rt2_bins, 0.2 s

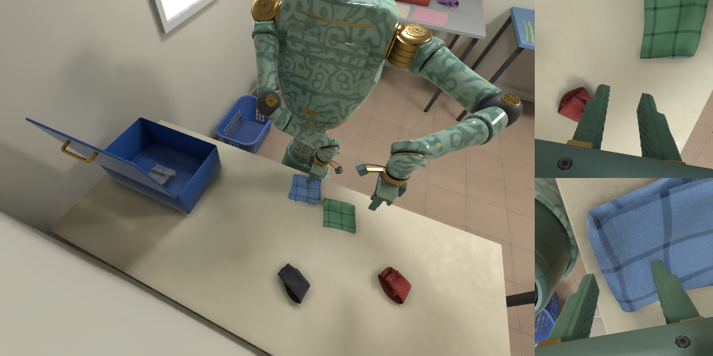R 260 83 37, 7 -20 -98, 99 11 5, 50. L 450 318 293, 8 0 -100, -100 0 -8, 27. Base. Camera 924 165 960, -51 -23 -83, -42 91 1

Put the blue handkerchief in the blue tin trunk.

0 128 128 120 129 127 128 140 128 128 128 128 128 128 192 128 128 128
